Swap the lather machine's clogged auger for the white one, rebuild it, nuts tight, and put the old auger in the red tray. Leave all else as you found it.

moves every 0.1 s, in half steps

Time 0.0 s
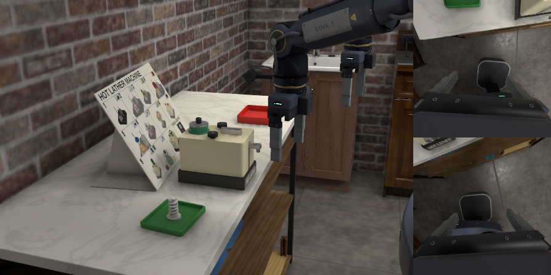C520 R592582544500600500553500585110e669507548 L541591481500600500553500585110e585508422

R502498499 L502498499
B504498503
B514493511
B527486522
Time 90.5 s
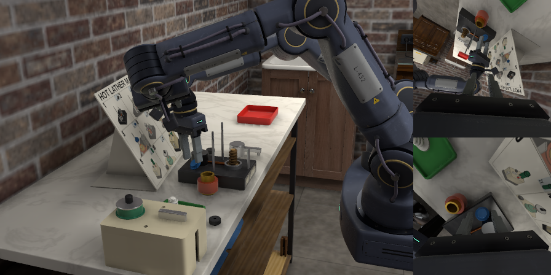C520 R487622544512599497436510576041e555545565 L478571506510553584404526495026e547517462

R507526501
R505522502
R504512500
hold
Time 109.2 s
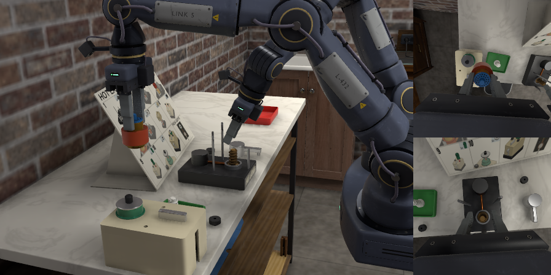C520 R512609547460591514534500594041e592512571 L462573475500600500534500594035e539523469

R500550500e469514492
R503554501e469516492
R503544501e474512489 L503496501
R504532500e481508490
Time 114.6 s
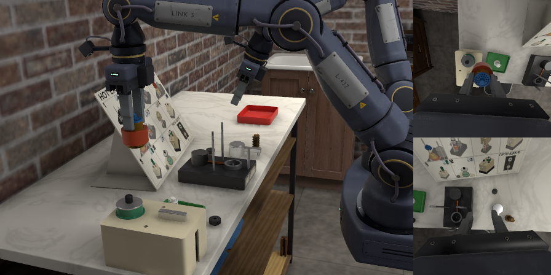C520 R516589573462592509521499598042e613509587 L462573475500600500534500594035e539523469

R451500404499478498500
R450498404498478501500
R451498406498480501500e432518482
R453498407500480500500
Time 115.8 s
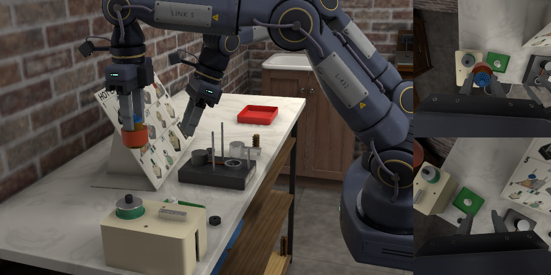C520 R484590511462592489474501597042e572524564 L461573475500600500534500594035e540523469

R455520411500480504500
R459540418498482505500
R464560431497484504500
R475580452499488503500
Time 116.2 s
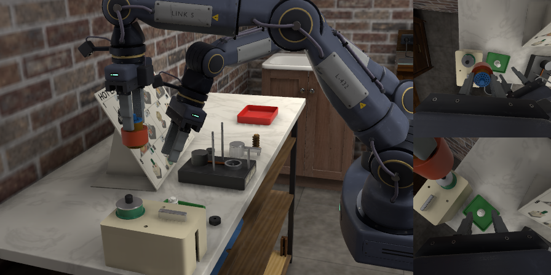C520 R475601494462591484462500593042e561536551 L461573475500600500534500594035e540523469

R486588473e469548485
R497580490499498503500
R502560499
R503532501
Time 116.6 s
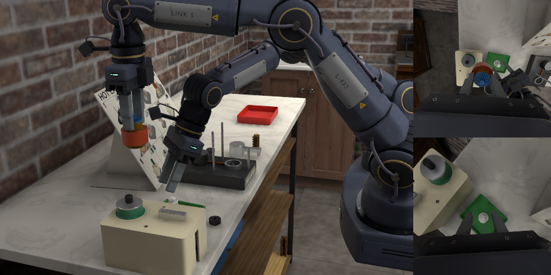C520 R473616492461591483461500592042e556543549 L461573475500600500534500594035e540523469

hold
hold
R504498503
R504502503
R504516503
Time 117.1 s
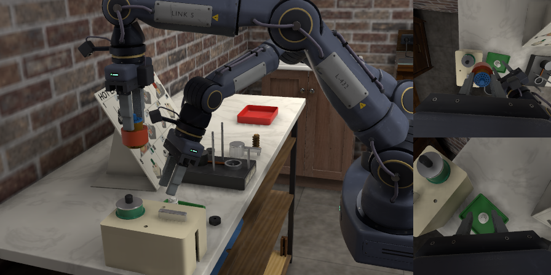C520 R473617492461591483461500592042e556544549 L461573475500600500534500594035e540523469

R506532503
R506544503
R504548503
R503542501
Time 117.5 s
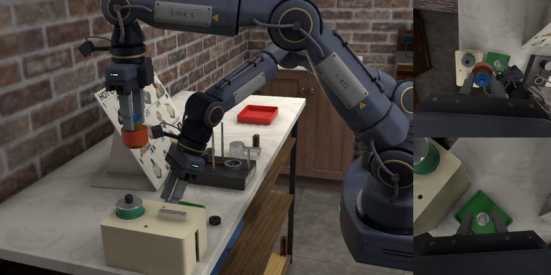C520 R474627492461591483461500592042e554546549 L461573475500600500534500594035e540523469

R503530501
R503512501
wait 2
R504498500500500500460
R503498501500500500460
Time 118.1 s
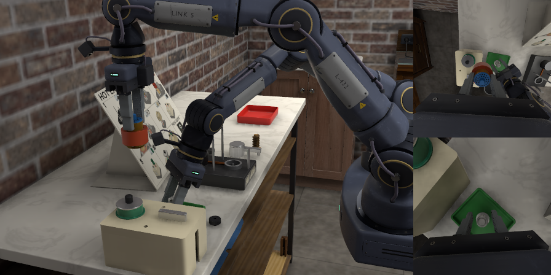C520 R474630492461591483461500592042e553548548 L461573475500600500534500594035e540523469

R503498501500500500460
hold
R503498501500500500465
hold
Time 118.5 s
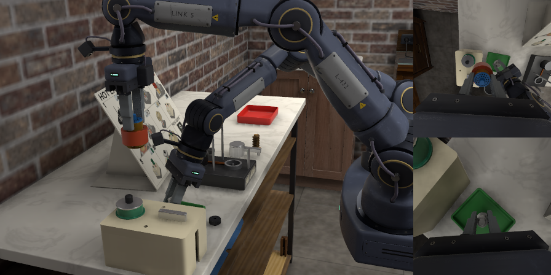C520 R474630492461591483461500592022e553548548 L461573475500600500534500594035e540523469

hold
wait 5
R503484501
R503470501
R503456501
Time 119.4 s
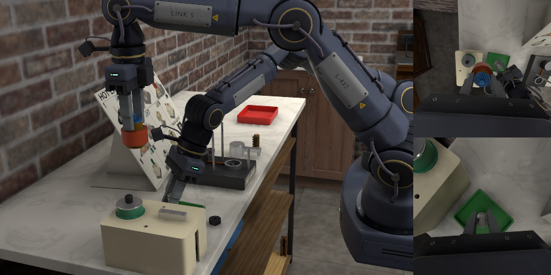C520 R474626492461591483461500592022e554547548 L461573475500600500534500594035e540523469

R504446503
R504426503
R506408506500502500500
R515402519500506500500
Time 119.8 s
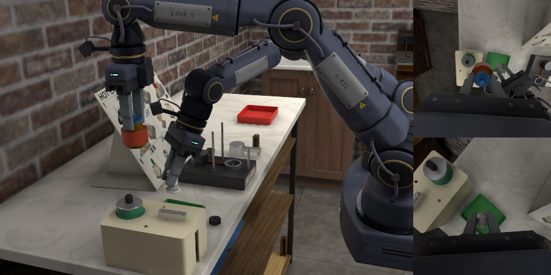C520 R474610493461591484462500592022e557541550 L461573475500600500534500594035e540523469

R526406536502514499500
R541422557501522497500e540446538
R553444574500528496500
R558466585501532497500
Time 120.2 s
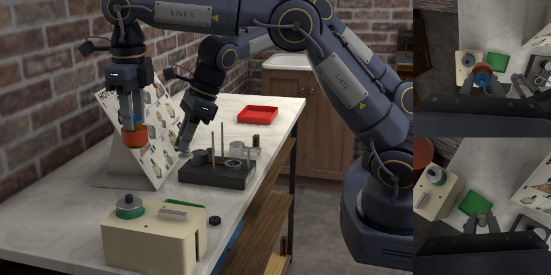C520 R483595506460591491478500598022e566529557 L461573475500600500534500594035e539523469

R560482588501534497500
R561494585501532497500
R559498586501534497500
R559502586502534499500
